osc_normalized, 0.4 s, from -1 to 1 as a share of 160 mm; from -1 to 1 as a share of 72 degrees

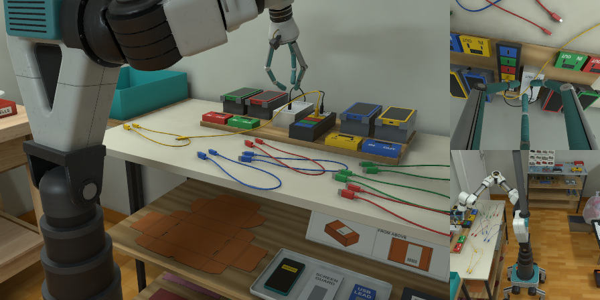R 654 -181 159, 36 -2 -93, 34 93 11, 28, tips 0 -20 199, 18 10 200, -18 11 199. Base. Camera -412 -649 403, 78 51 -36, 55 -84 0

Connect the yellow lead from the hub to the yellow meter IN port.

[-0.377, 0.521, -0.129, 0.035, 0.089, -0.099, 0.72, 0.000, -0.018, 0.014, 0.027, 0.017, 0.013, -0.016, 0.010, 0.014, 0.000, 0.000, 0.000]
